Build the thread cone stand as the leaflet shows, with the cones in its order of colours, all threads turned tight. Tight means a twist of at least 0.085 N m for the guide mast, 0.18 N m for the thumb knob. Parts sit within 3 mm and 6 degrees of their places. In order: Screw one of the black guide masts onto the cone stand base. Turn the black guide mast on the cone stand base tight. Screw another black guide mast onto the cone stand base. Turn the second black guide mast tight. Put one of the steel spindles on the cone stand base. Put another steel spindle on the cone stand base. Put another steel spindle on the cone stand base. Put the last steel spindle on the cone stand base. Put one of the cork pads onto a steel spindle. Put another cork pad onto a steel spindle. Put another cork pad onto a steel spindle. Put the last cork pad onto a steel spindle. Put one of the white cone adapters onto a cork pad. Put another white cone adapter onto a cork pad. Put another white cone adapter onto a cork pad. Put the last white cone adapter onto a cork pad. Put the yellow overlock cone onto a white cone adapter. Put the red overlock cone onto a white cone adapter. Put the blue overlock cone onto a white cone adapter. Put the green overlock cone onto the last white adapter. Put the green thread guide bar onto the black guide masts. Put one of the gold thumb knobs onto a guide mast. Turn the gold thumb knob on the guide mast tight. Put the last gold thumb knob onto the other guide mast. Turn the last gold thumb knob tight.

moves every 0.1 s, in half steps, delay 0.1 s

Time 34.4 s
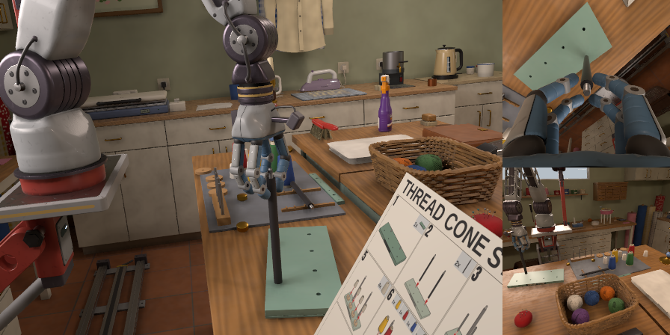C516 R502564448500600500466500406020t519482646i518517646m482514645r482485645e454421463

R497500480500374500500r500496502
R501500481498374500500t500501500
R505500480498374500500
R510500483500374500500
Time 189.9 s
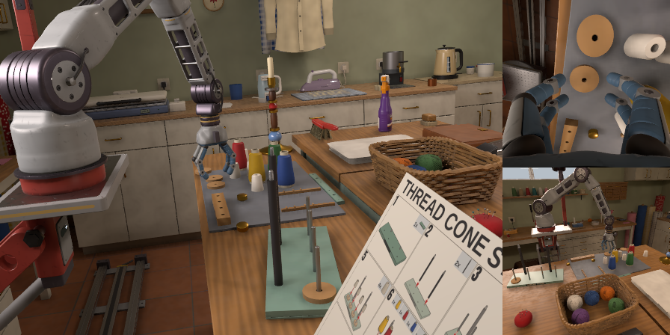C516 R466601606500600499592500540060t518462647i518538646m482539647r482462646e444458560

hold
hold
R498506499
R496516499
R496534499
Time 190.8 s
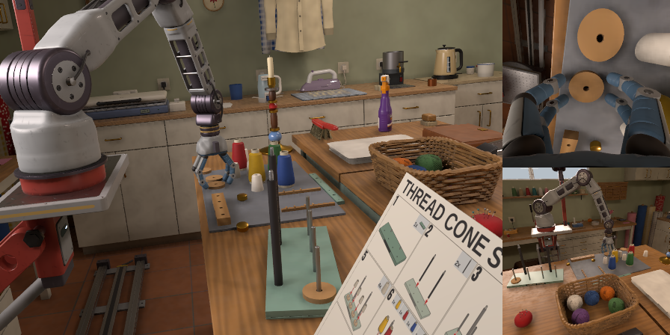C516 R465609605500600500592500540060t518462647i518538646m482539647r482462646e445464564

R500504500
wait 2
Rt500504500i500497500m500496500r500503500
Rt500505500i500495500m500495500r500505500
Rt500505500
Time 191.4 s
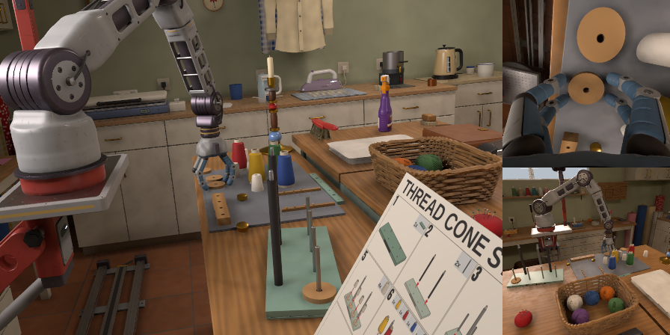C516 R465609605500600500592500540054t518466647i518536646m482536646r482464646e445464564

Rt500505500i500495500m500495500
Rt500505500i500495500m500495500r500505500
Rt500505500i500495500m500495500
Rt500505500i500495500m500495500r500505500
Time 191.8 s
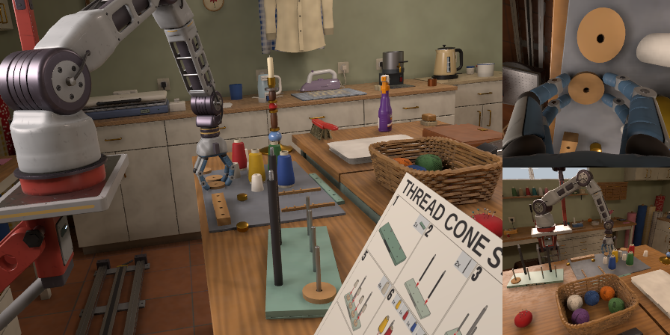C516 R465609605500600500592500540045t518470647i518531646m482532647r482467646e445464564

Rt500506500i500495500m500495500r500504500
Rt500501499i500495500m500501500r500504500
Rt500503499i500497499m500497499r500502500
Rt500507498i500492498m500491498r500507499
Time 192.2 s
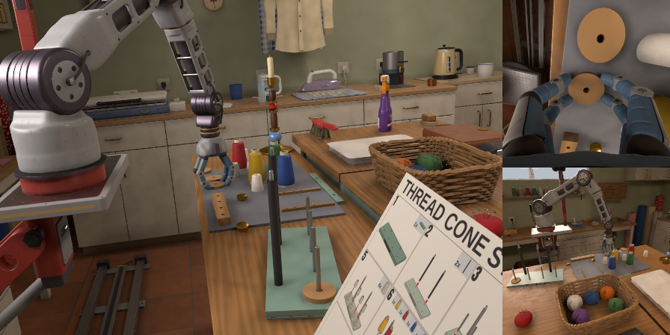C516 R465609605500600500592500540042t518471647i518529647m482531646r482469646e445464564

Rt500509498i500490498m500488498r500510498
R500500500t500508498
R500498500i500491498m500490498
R500482498r500510498
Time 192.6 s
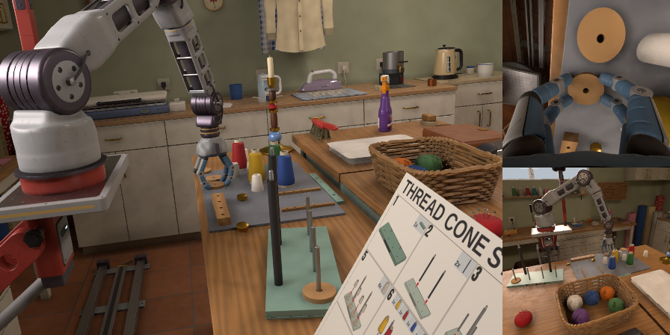C516 R465609605500600500592500540039t519473646i518528646m482530646r482470646e445464564

R501460498
R506436492
R513420484
R524418463
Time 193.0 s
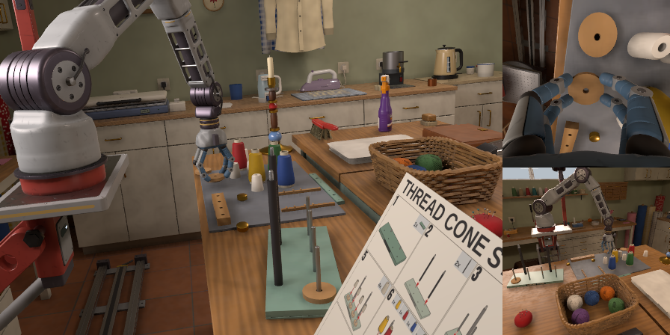C516 R466598604500600500592500540039t519473646i518528646m482530646r482470646e444455559

R539432441
R555456414498498500500
R565472399
R572482391
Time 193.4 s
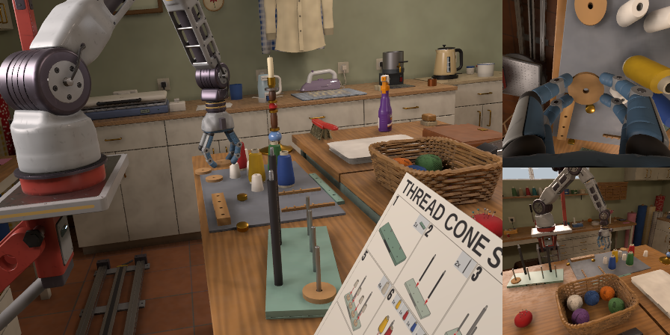C516 R476588588500600500591500541039t519473646i518528646m482530646r482470646e449445547

R573484389500498500500
R573486387
R573486387
R573486387500498500500
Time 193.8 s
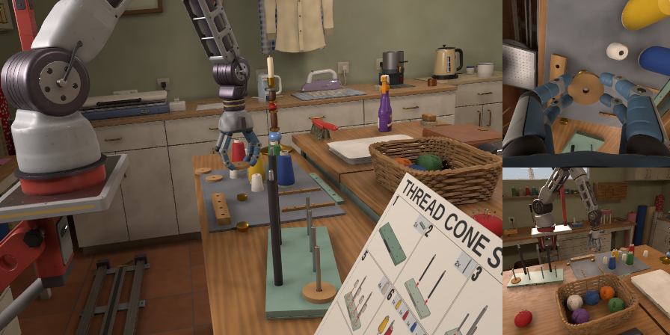C516 R491584566500600501591500542039t519473646i518528646m482530646r482470646e458439533

R573486387
R575484386498498499500
R573484387498498499500
R573486387
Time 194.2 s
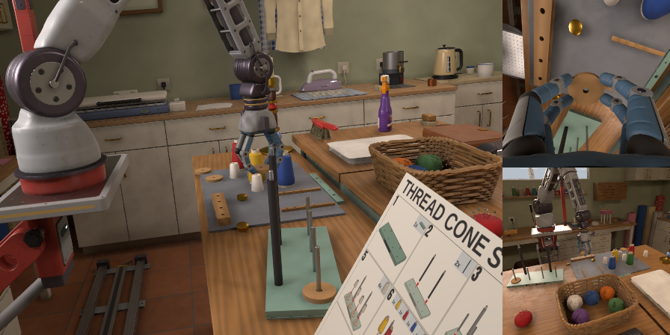C516 R506581543500600500590500544039t519473646i518528646m482530646r482470646e466436518

R573486387498498500500
R573486387
R570486385498498499500
R566486386500498498500
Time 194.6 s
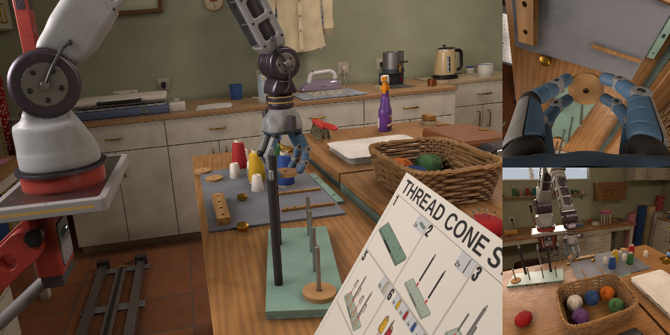C516 R520579520500600500589500545039t519473646i518528646m482530646r482470646e472436503

R560486384
R551488382500498500500
R538492379
R527494378498498499500
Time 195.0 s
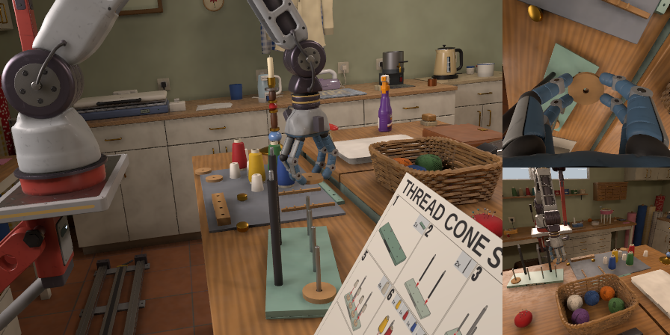C516 R531576497500600501589500546039t519473646i518528646m482530646r482470646e476436489

R514496375498498499500
R503498371
R492500370498498500500
R486502371
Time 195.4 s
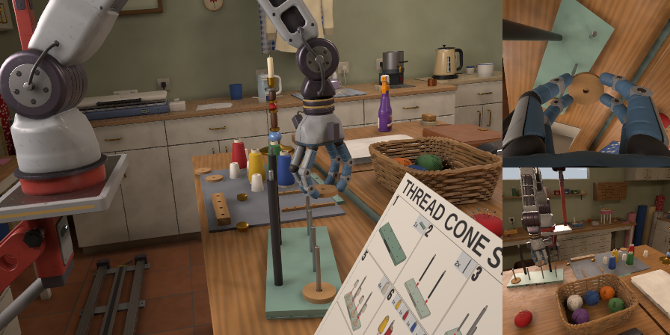C516 R532576471500600500588500547039t519473646i518528646m482530646r482470646e477436474

R483504376
R486510394500498500500
R489516424
R494520458
